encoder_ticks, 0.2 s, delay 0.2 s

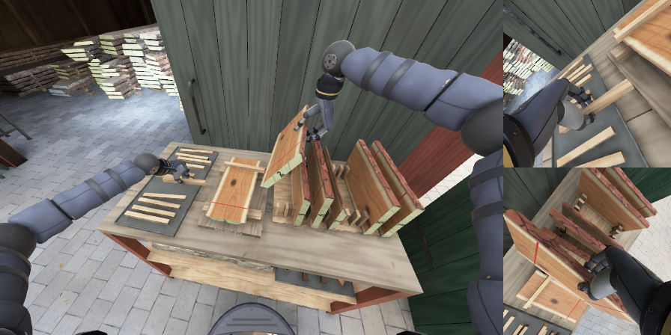R joints 106 32 -97 72 103 -95 140, 622 -172 1178, 11 61 -79, -14 -77 -62, 17, tips 15 26 125, 22 60 125, 0 57 126, -13 56 122, -27 52 108. L joints 54 54 -65 89 52 -50 29, 619 302 932, 1 0 -100, -99 17 -1, 13, tips 15 -32 124, 23 -60 126, 6 -60 125, -9 -40 59, -21 -39 54. Torso joints 784. Base. Head 0 45. Camera 133 0 1497, 71 0 -71, 0 -100 0
3257,2418,939,2866,3224,970,3636,17,15,26,125,22,60,125,0,57,126,-13,56,122,-27,52,108,2659,2659,1306,3059,2644,1480,2376,13,15,-32,124,23,-60,126,6,-60,125,-9,-40,59,-21,-39,54,784,0,0,2048,2049,2561

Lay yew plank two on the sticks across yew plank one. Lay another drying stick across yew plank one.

3259,2424,942,2874,3227,972,3638,2,17,77,97,19,30,110,5,38,116,-12,51,120,-25,50,107,2671,2643,1295,3253,2541,1338,2563,0,16,-49,119,22,-51,122,5,-53,122,-10,-41,56,-21,-40,52,784,0,0,2048,2049,2561
